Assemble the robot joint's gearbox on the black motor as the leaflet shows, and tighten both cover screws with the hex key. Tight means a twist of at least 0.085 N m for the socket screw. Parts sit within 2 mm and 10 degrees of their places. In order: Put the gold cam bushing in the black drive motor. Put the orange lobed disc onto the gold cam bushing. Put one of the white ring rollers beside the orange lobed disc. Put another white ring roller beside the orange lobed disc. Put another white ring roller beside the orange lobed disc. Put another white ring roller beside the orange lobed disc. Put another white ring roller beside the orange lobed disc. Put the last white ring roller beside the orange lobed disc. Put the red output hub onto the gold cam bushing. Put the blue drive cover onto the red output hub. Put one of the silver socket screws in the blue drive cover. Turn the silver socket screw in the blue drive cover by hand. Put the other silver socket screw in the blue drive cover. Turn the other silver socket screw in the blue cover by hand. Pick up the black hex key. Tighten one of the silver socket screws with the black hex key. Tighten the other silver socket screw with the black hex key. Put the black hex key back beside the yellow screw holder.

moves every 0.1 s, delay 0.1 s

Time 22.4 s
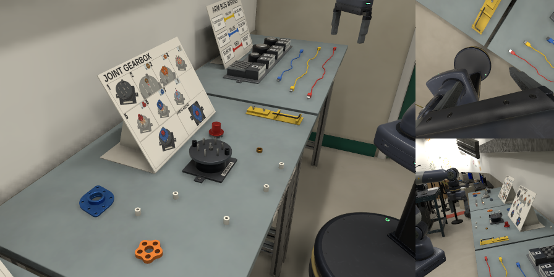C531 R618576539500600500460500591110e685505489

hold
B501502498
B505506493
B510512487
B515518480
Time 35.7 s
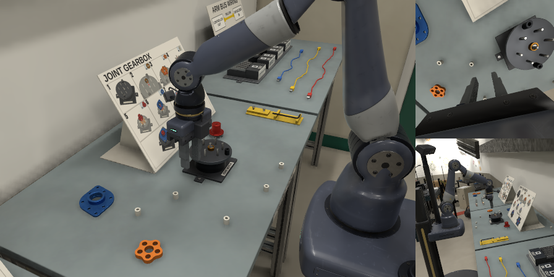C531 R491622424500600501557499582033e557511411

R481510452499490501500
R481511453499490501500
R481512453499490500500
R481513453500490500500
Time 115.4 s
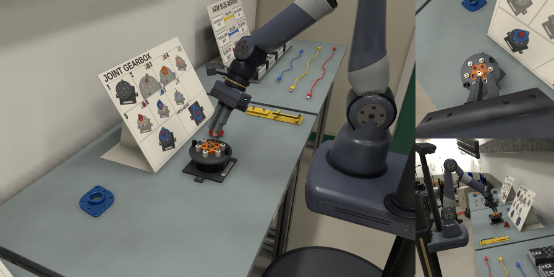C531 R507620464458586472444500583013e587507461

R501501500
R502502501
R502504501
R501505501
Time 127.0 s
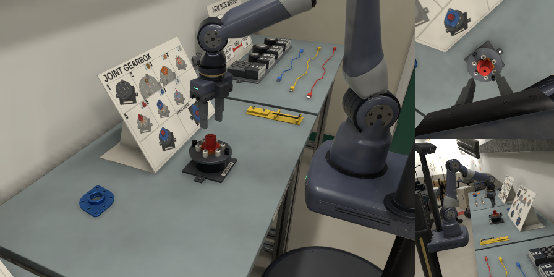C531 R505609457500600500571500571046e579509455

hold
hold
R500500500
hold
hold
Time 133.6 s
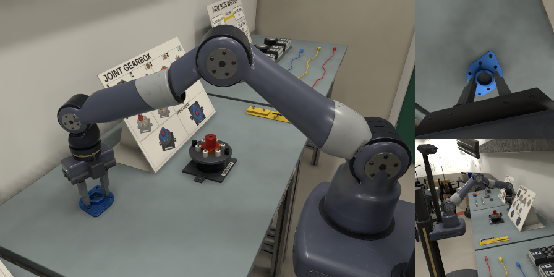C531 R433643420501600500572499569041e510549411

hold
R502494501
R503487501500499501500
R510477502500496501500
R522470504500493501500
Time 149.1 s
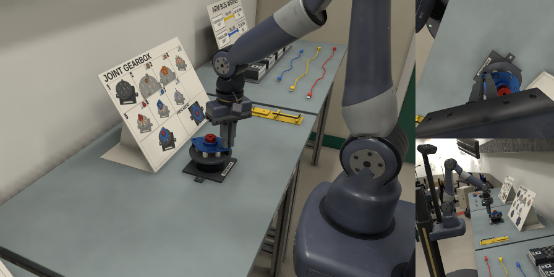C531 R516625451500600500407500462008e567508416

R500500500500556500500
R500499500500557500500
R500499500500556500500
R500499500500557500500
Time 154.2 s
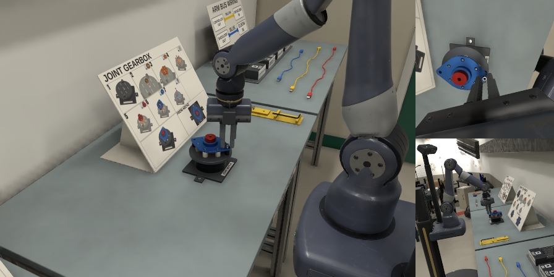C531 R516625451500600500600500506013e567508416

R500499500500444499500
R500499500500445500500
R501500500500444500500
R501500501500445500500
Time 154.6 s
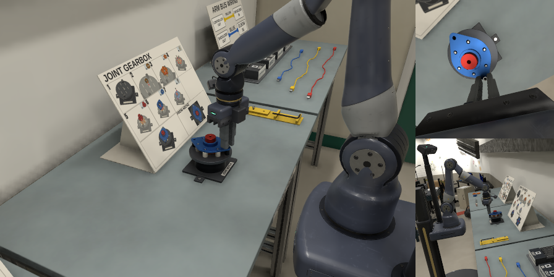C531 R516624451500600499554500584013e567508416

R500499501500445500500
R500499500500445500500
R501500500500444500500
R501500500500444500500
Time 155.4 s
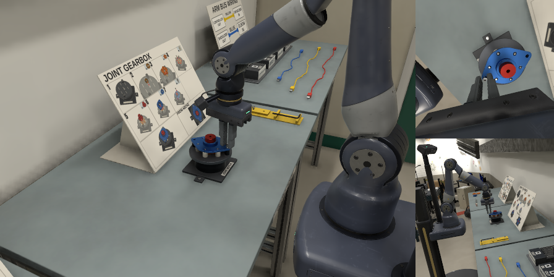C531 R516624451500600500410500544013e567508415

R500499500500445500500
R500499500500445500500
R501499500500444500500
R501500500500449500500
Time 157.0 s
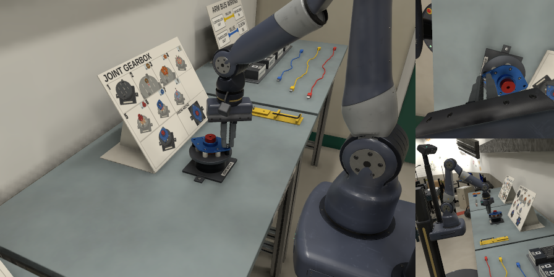C531 R516624451500600500400500502009e567508415

R501500500499555500497
R501500500500555500497
R501500500500556500497
R501500500500555500500
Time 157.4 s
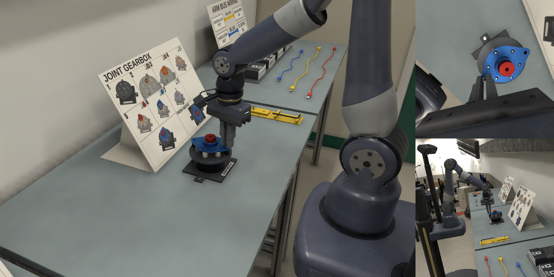C531 R516624451500600500435500576009e567508415

R502500500499555500497
R502500499499555500497
R502500499500556500500
R502500499499555500497
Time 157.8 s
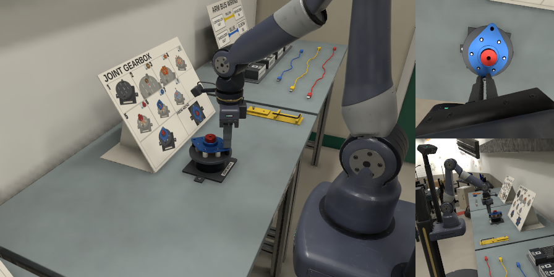C531 R516624451500600500513500599009e567508415

R502500499499555500500
R502500498499555500500
R501500498499555500497
R501500498499556500497
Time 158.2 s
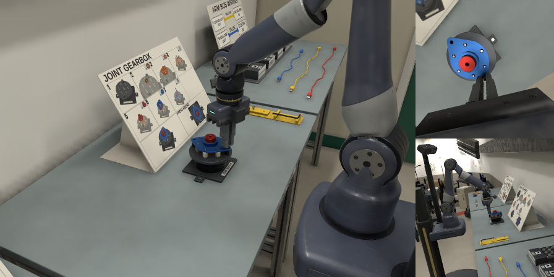C531 R516624452500600500582500557009e567508415

R501500498499556500500
R501500498499555500497
R501500498499555500497
R500500498499556501497
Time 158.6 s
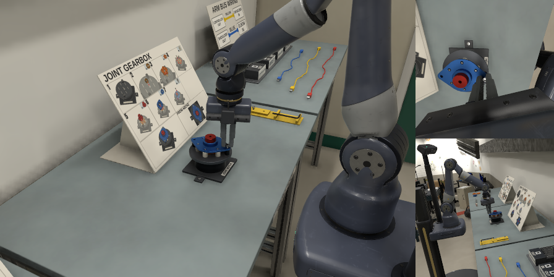C531 R516624452500600500594500467009e567508416

R500500498499556501497
R500500498499556501500
R500500498500555500500
R500500498500555500500
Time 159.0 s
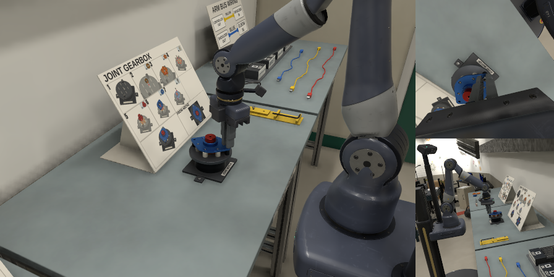C531 R516624451500600500547500412009e567508416

R499500499499556501500
R499500499499551501500
R499500499500533500500
R499500499500512500500
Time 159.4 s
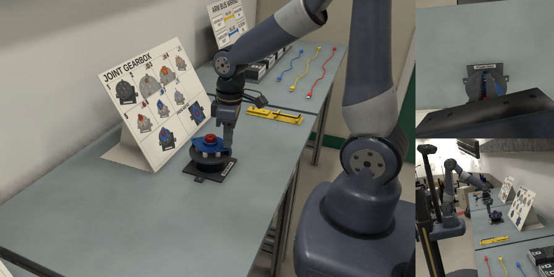C531 R516624451500600500463500407009e567508416

hold
R500500499500500501497
R500500499500499501497
hold
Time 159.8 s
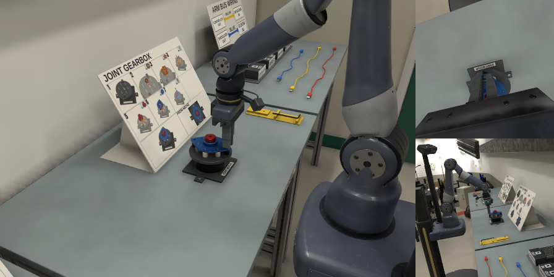C531 R516624451500600500458500409009e567508415

R499500499499499500497
R499500499499500500497
hold
hold
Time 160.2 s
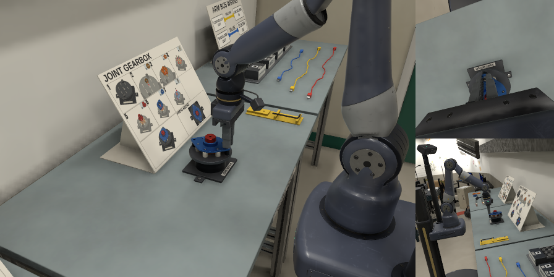C531 R516624451500600500458500409009e567508416

R500500500500500500497
R500500500500500500497
hold
R500500500500500500497
R500500500500500500497
hold
R500500500500500500497
R500500500500500500497
R500500500500500500505
R500500500500498501500
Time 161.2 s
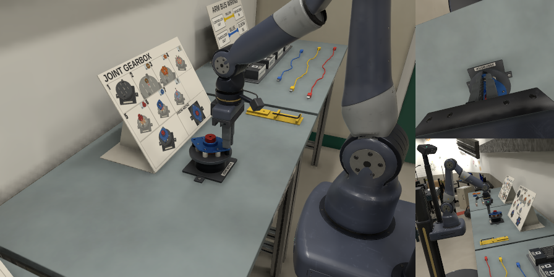C531 R516624451501600500458500409012e567508416

R500500499500496501500
R500500499500482500500
R500500500500461500500
R500500501500448500500
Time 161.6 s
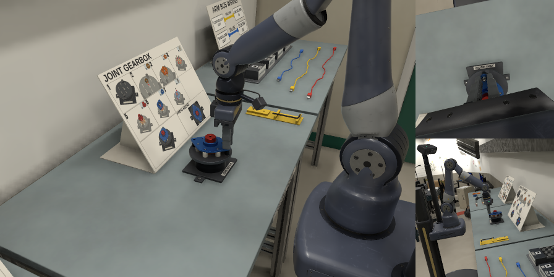C531 R516625451500600500478500403014e567508416

R501499500500446500500
R501499500500445500500
R501500500500445500500
R500500500500444500500
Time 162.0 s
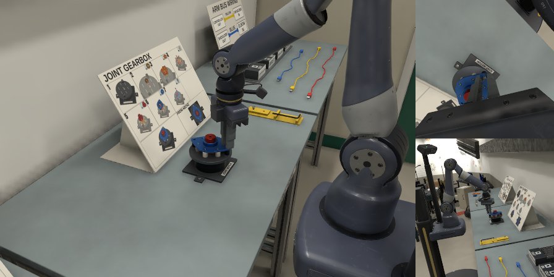C531 R516624451500600500557500418014e567508415

R500500500500445500500
R501500500500445500500
R501500500500445500500
R500499500500445500500
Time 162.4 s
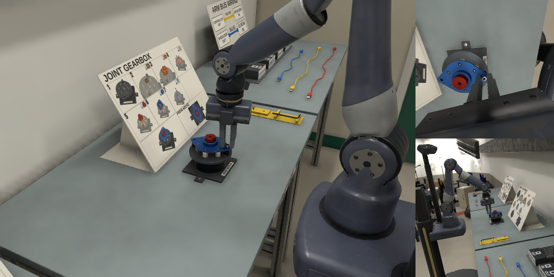C531 R516625451500600500599500487014e567508416

R500499500500444500500
R501500500500444500500
R501500500501445500500
R500500501501445500500
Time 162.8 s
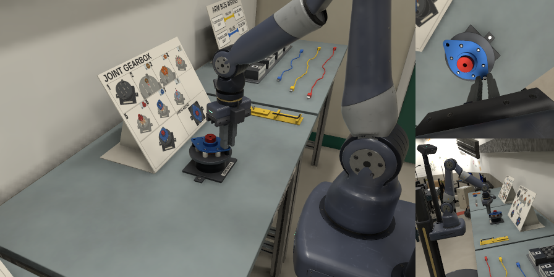C531 R516625451500600499576501565014e567508416

R500500500500445500500
R501500500500445499500
R501499500500444499500
R500499500500444500500
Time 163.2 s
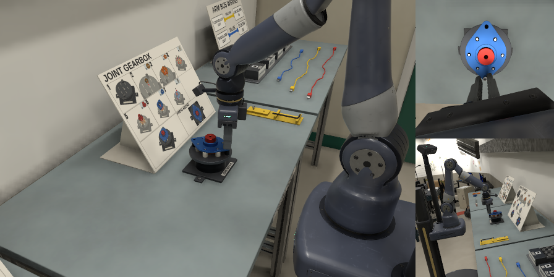C531 R516625451500600500503500600014e567508416

R500500500500444500500
R501500500500444500500
R501500500500444500500
R501500500500444500500
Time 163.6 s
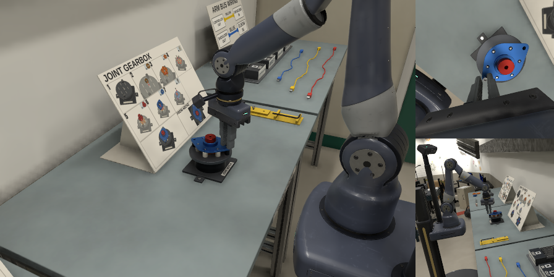C531 R516625451500600499427501569014e567508416

R500500500501444500500
R500499500501444500500
R501499500500444500500
R501500501500445500500
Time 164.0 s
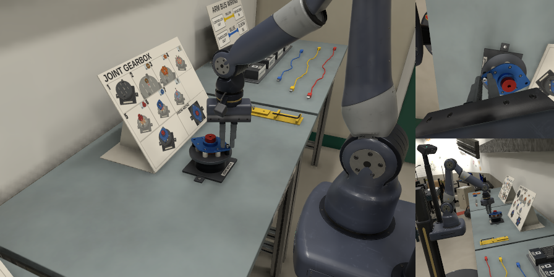C531 R516624451500600500400500491014e567508415

R500500501500445500500
R500500500500459500500
R500499500500482500500
hold
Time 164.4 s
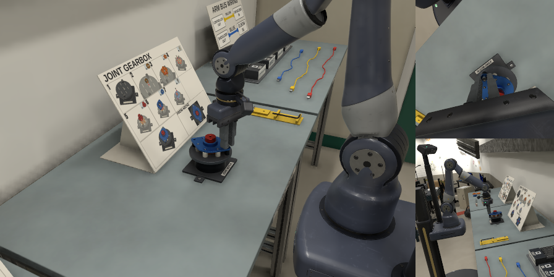C531 R516625451500600500428500430014e567508416

R501500500
R501500500500500500493
R501500500500501500500
R500500500500503500500
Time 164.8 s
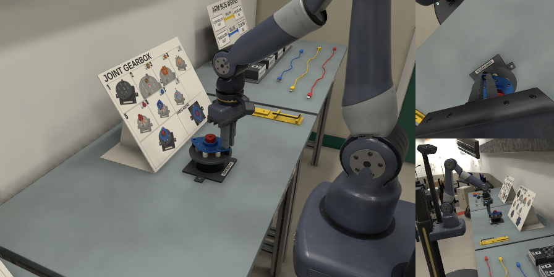C531 R516625451500600500429500430009e567508416

R500500500500518500500
R500500500500539501497
R500500500500552501500
R500500500499555500500
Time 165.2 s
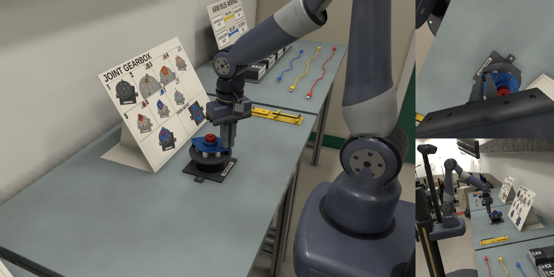C531 R516625451500600500407500463009e567508416

R500500500499555500500
R500500500500555500500
R501500500500556500500
R501500500500556500500
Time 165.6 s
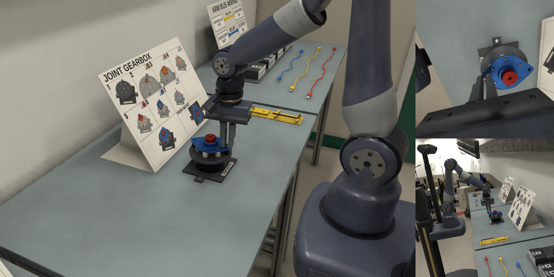C531 R516625451500600500410500544009e567508416

R501500500500556500500
R501500500500555500500
R501500499500556500500
R501500499500556500500
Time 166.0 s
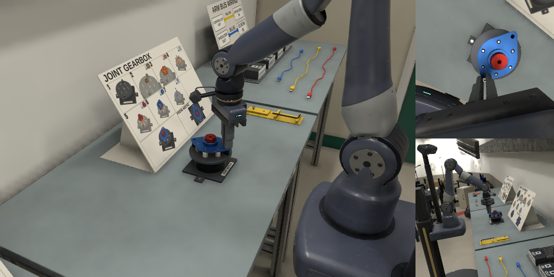C531 R516625451500600500484500599009e567508416

R501500499500555501500
R501500499499555501500
R501500499499557500500
R501500499499556500500
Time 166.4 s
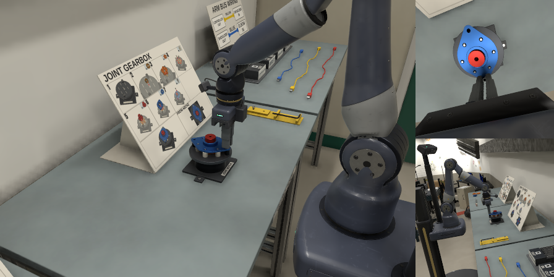C531 R516625451500600500554500584009e567508416

R501500498499555500500
R501500498499556500500
R501500498499555500500
R501500498499555500500
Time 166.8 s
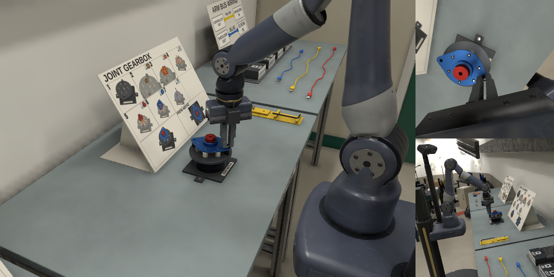C531 R516625452500600500599500515008e567508416

R501500498499555500500
R500500498500554501500
R500500498500555501500
R500500498499556500500
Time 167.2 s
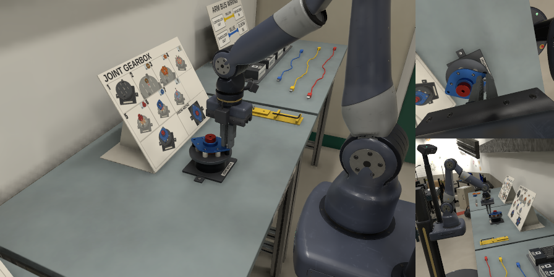C531 R516625452500600501578500438008e567508416

R500500498499556500500
R500500498499556501500
R500500499499556501500
R500500499499556501500
